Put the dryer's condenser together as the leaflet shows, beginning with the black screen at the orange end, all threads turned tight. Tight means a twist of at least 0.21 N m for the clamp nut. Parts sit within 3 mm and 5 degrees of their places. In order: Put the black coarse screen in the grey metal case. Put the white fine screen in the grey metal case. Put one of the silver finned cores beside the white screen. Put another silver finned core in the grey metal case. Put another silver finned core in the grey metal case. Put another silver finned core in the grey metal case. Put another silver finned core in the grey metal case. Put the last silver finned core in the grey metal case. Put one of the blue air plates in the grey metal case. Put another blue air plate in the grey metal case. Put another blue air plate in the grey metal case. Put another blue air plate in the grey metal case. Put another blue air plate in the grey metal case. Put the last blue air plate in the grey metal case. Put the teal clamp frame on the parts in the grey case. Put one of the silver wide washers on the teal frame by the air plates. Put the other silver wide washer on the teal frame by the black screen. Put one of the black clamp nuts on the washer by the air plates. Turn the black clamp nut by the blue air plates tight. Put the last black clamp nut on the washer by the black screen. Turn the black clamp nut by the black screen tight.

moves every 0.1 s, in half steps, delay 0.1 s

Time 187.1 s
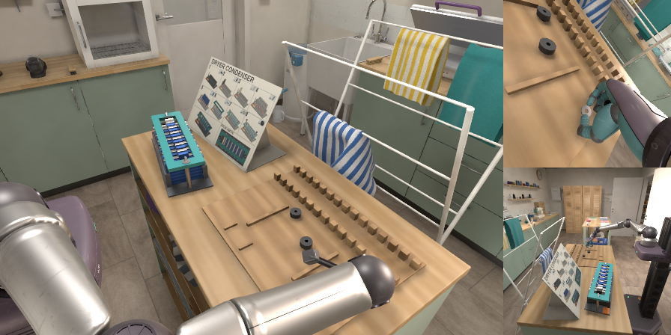C537 R556658346500600500549500587009t517528607i518562608m506543574r490540566l479539559e471584278

Rt500501499i500499499
Rt500503498i501497498m500500497r500500497l500500498
hold
Rt500504498i501495498m500500497r500500497l501500497
R497500501m500500497r500500497
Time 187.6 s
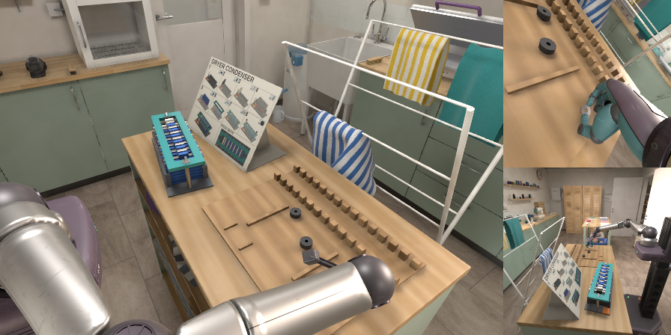C537 R556658346500600500549500587008t518529607i518562608m506543572r490540564l479539558e471584278

Rm500500497l501501498
Rm500500497r500500497l500500498
hold
Rm500500497r500501498l500500498
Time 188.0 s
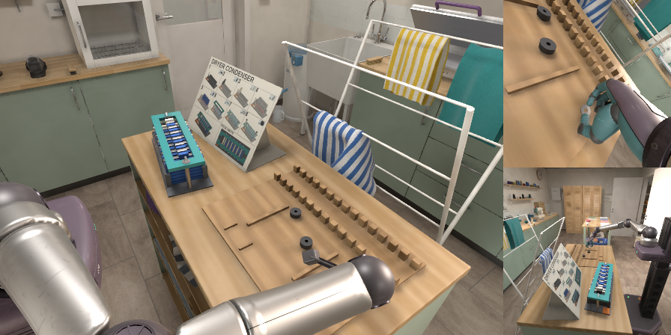C537 R556657346500600500549500587008t518530607i518562608m506543568r490540560l479540555e471584278

hold
R497498501
R497492501m500501498r500501499l500501499
R497486501
R497476501
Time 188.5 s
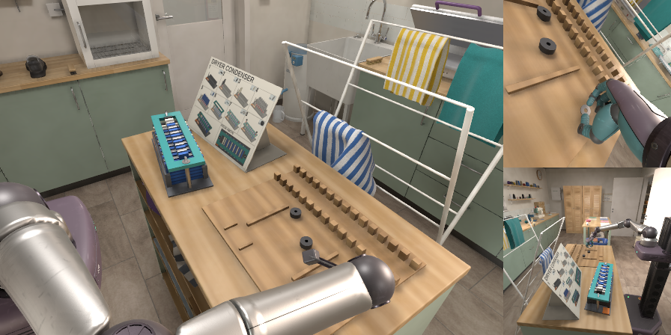C537 R556657346500600500549500587008t518530607i518562608m506544565r490541559l479540553e471583278

R494466506r500501499l500501499
R488456514
R468440537500504500500e490454494
R448428560500506500500e486432497
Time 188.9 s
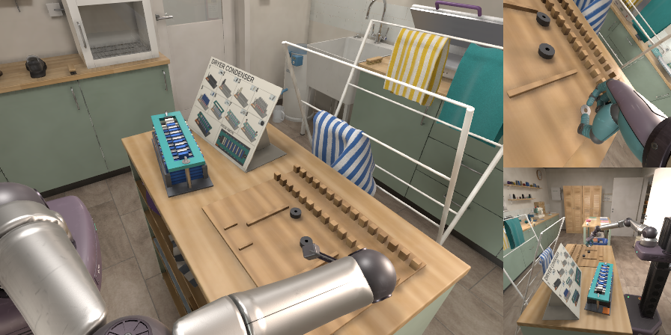C537 R555653347500600500549500587008t518530607i518562608m506544564r490542557l478541552e471581278

R427432585500510500500
R414444601500512500500
R406458610500512500500
R402464613502512501500e496392548
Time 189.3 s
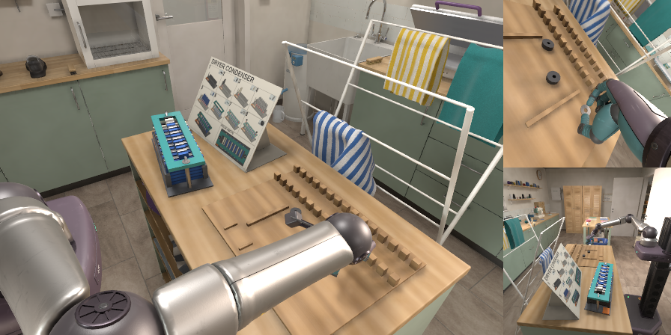C537 R547643358500600500553500585008t518530607i518562608m506544564r490542557l478541552e469568278

R401468612502512501500e496388564
R400468613502512501500e495382582
R400468613500514500500e491376603
R401468614500514500500
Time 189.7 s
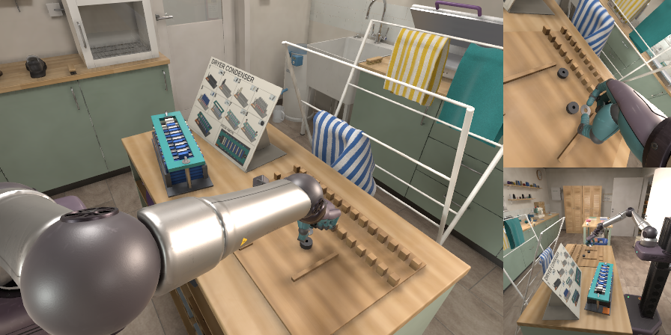C537 R532638376500600500558500581008t518530607i518562608m506544564r490542557l478541552e468550288

R402468613500514500500
R402466613500514500500
R402466613500514500500e453394650
R402466613502514501500
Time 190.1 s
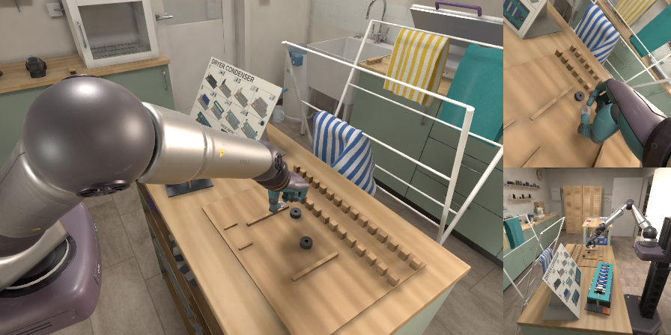C537 R517633393500600500564500577008t518530607i518562608m506544564r490542557l478541552e465530308

R402466613502514501500
R403466611502512501500
R403466611500512500500e452462602
R403466611501514498500e462476589
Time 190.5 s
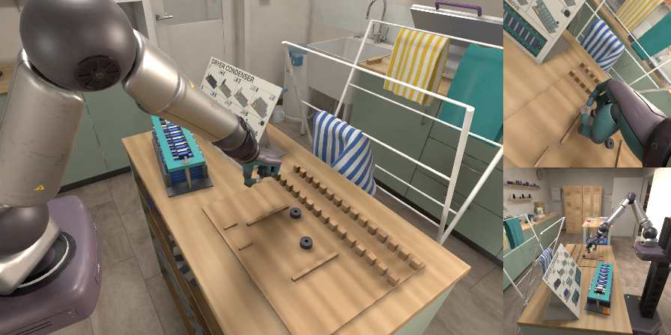C537 R502628411500600500569500572008t518530607i518562608m506544564r490542557l478541552e457518330

R403470611501514498500
R402472613501514498500
R404480614500514500500
R401484614500514500500
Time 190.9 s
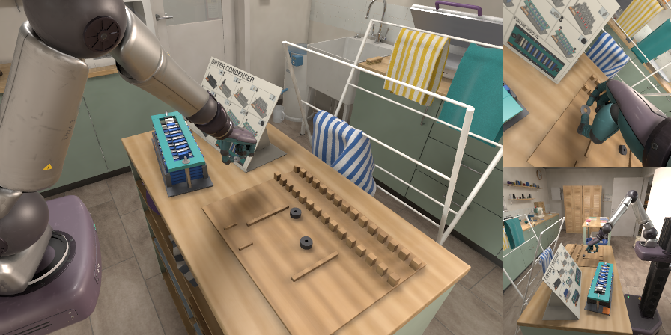C537 R487624429500600500574500567008t518530607i518562608m506544564r490542557l478541552e451515343

R401492614500512500500e498524590
R400494613500512500500e497530595
R402496613500512500500e495536598
R401498612500514500500e488540603
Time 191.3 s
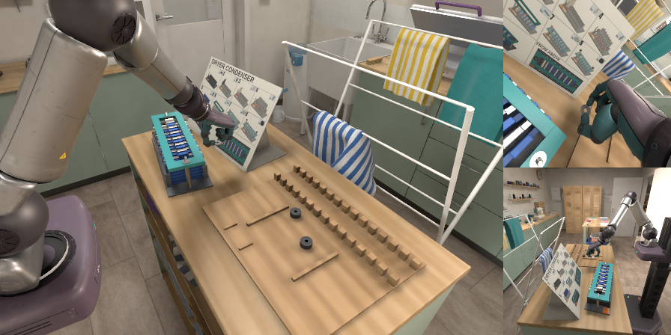C537 R472622447500600500579500562008t518530607i518562608m506544564r490542557l478541552e450517357

R401498612501514498500e482544607
R400498613501514498500
R400498613503512499500
R400498613502512501500
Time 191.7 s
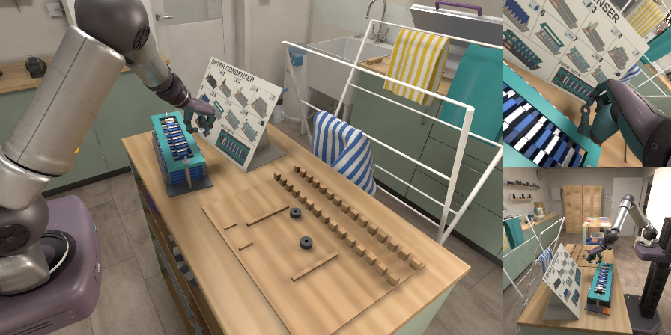C537 R457622466500600500583500555008t518530607i518562608m506544564r490542557l478541552e448524373

R401498612500512500500e454564607
R402498613500514500500e445570607
R402498613500514500500e436576606
R401498612501514498500e422582603
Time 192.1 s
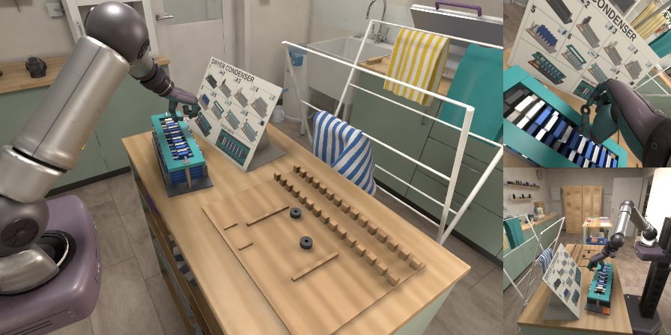C537 R442622484500600500587500550008t518530607i518562608m506544564r490542557l478541552e441533390

R401498612501514498500
R403498608503512499500
R414498596503512499500
R428498579
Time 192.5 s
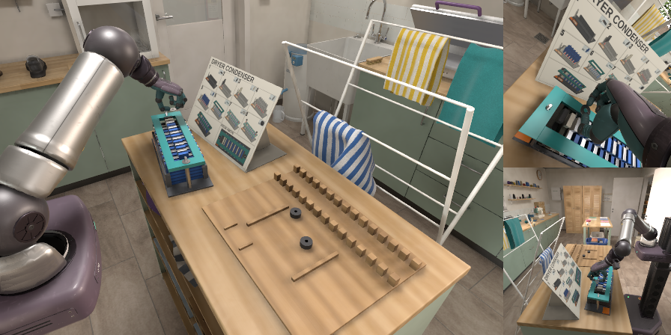C537 R427622502500600500590500543008t518530607i518562608m506544564r490542557l478541552e428546406

R453498551500506500500
hold
R489498508
hold
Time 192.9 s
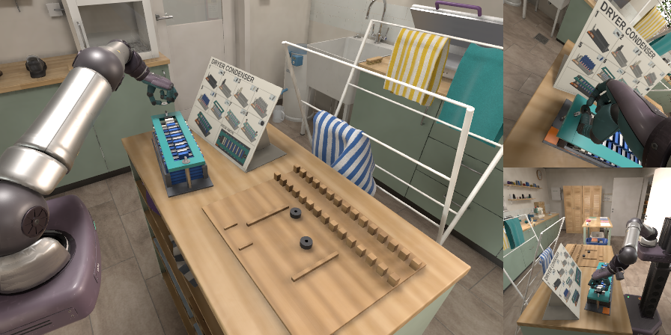C537 R417622513500600499592500539008t518530607i518562608m506544564r490542557l478541552e416557414

R499498497503500499500
hold
hold
hold
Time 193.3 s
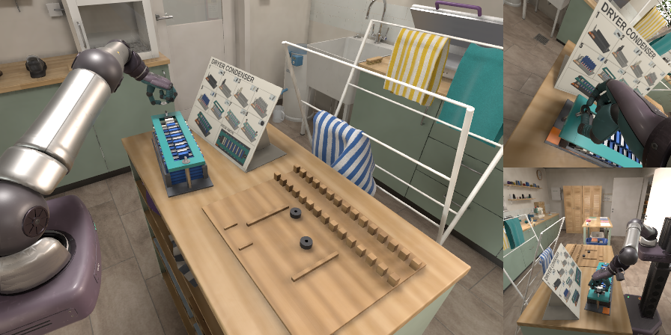C537 R417622513500600500592500539008t518530607i518562608m506544564r490542557l478541552e415557414

R501510494
R503520490
R503530490
R503532495t499502498i501494497
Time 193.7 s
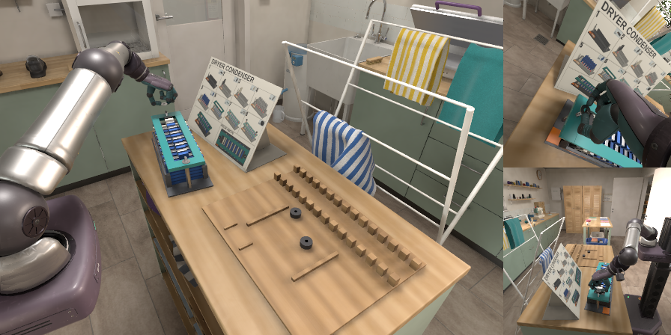C537 R417623513500600500592500539008t518530607i518562608m506544564r490542557l478541552e415557414

R500528496
R499520497
R497514496
R497510496
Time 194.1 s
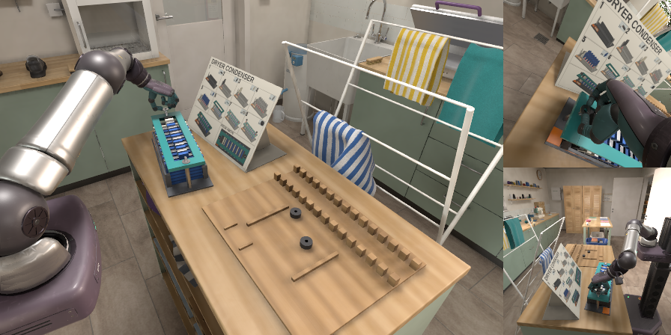C537 R418628513500600500592500539008t518530607i518562608m506544564r490542557l478541552e416558414

hold
hold
R499490497
R499474497
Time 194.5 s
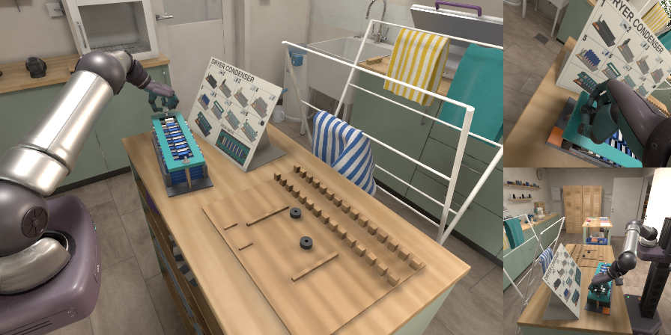C537 R418629513500600501592499539009t518530607i518562608m506544564r490542557l478541552e416559414

R499458497e501494498
R498452495
R500462496
hold
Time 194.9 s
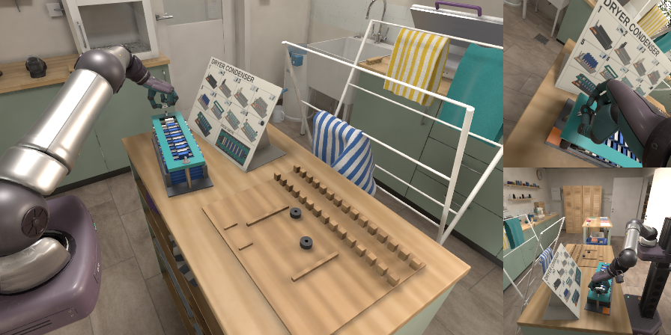C537 R418624513500600501592500539009t518530607i518562608m506544564r490542557l478541552e416557414

hold
hold
hold
hold
hold
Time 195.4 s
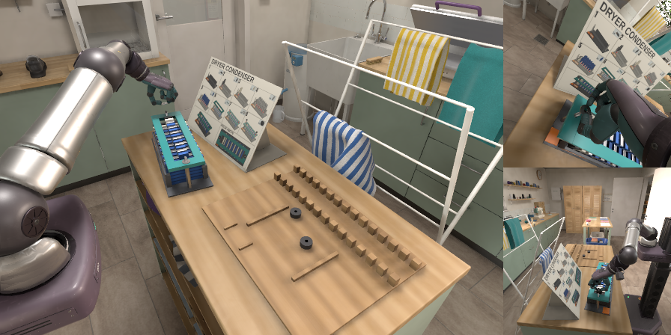C537 R418622513500600500592500539009t518530607i518562608m506544564r490542557l478541552e416557414

R499498493
R500498491
hold
hold
hold
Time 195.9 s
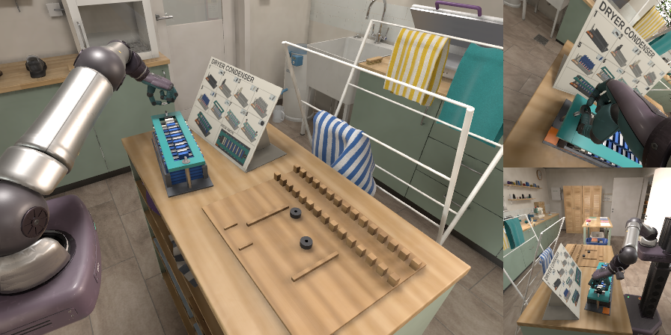C537 R418622512500600500592500539009t518530607i518562608m506544564r490542557l478541552e417556413

hold
R499510497
R499522497
R499532497
R499534497
R500526496
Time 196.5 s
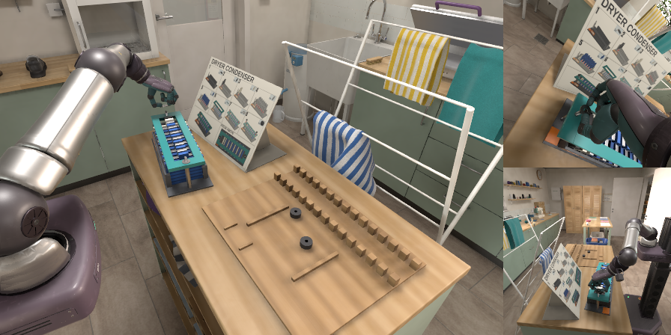C537 R418625512500600500592500539009t518530607i518562608m506544564r490542557l478541552e417557414

R498518495
R500514496
R499510497
R499506497
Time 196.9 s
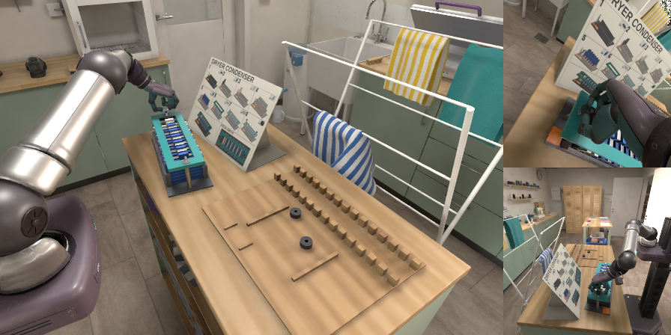C537 R418628512500600500592500539009t518530607i518562608m506544564r490542557l478541552e417558414

hold
hold
hold
R499506497
R499512497
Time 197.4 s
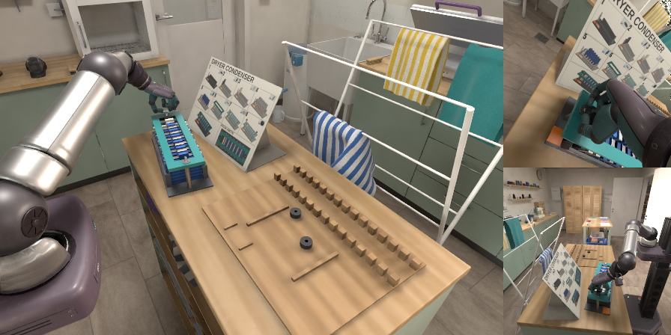C537 R418630512500600500592500539009t518530607i518562608m506544564r490542557l478541552e417559414

R499518497
R500516496
R498510495
hold
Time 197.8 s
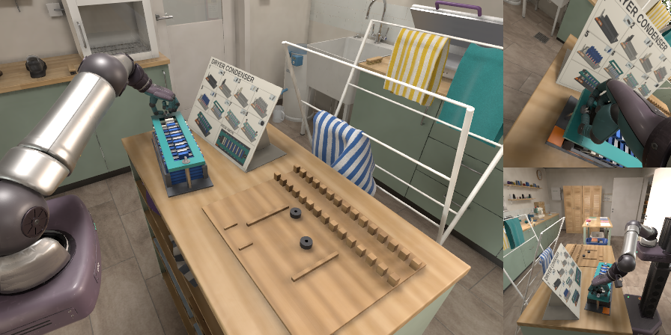C537 R418632512500600500592500539009t518530607i518562608m506544564r490542557l478541552e417560415

R499500497
hold
hold
hold
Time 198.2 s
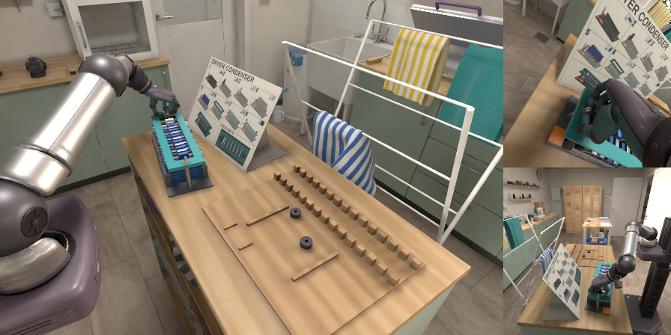C537 R418633512500600500592500539009t518530607i518562608m506544564r490542557l478541552e417560415

Rt500501499i501495498
Rt500501500i500498500
Rt500499500i500501500
R497494496t500496501i500504500
R498482495t499494500i499506500
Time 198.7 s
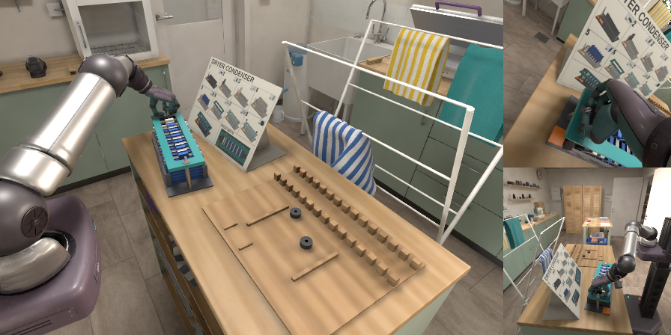C537 R418633512500600500592500539009t518529607i518562608m506544564r490542557l478541552e417560415

R500464496t498485503i498516501m500499505r500499504l500500502
R500444496t497484508i497517508m500499507l501498505
R499430497t497488507i498513507m500499507l500499504
R499428497i499507505m500500505r500500502
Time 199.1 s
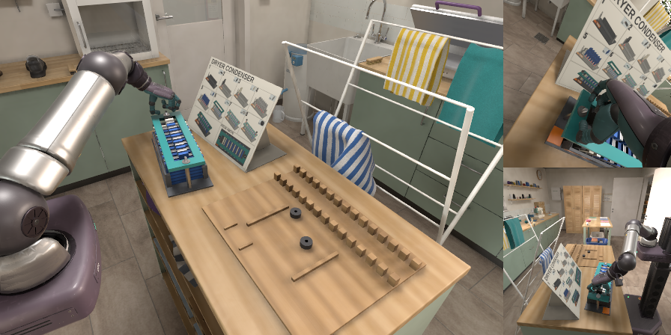C537 R418629512500600501592500539030t516515611i516578611m506543568r490541560l478541554e417558414

R497436496t500498501r500500502l500500502
R497456496t500499501i500501501m500501502
R497474496t501500500r500500502
R499488497m500500501r500500502l500500501
